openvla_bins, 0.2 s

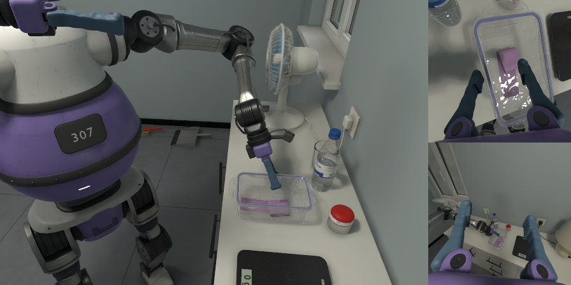R -150 -206 437, 95 -12 28, 26 78 -56, 100. L 176 106 880, 37 90 24, -10 29 -95, 68. Camera 1483, 0 -81 -58

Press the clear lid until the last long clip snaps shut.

128 128 128 128 128 128 255 128 127 128 128 128 128 174
